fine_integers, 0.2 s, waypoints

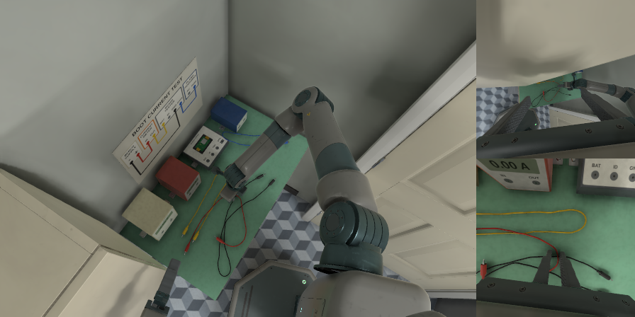R 363 -435 18, 2 -1 -100, -42 -91 0, 20. L 452 -47 480, 7 -65 -76, -21 -75 62, 128. Base. Camera 301 -71 1311, 6 -38 -92, -98 -22 3
36306,-43499,1828,30661,-6678,272,2040,45178,-4696,47957,24324,-2353,1765,12800,0,0,0

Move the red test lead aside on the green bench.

36335,-43502,2610,30663,-6681,270,2040,45166,-4705,47964,24315,-2354,1767,12800,0,1,-2
